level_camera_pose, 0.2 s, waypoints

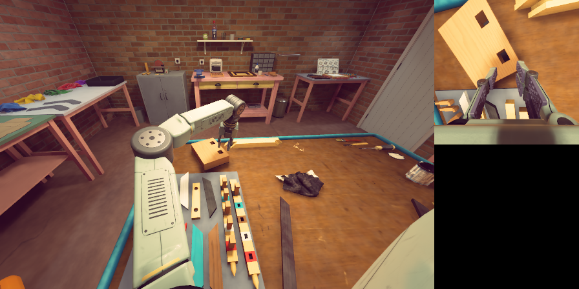R 37 453 626, -13 97 21, 99 15 -5, 38. Base. Head -29 36. Camera 577, 0 58 81, 100 0 0
R509613407487597521599515495038 B500500500 E500500

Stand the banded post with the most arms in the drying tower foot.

R509612404486597522596519479038
